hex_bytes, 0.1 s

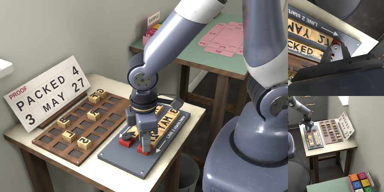R -5 562 587, 0 100 0, 21 0 -98, 33. Base. Camera 607, -1 57 82, 100 1 0

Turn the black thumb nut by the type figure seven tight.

8018008008027F5593ACE800800800
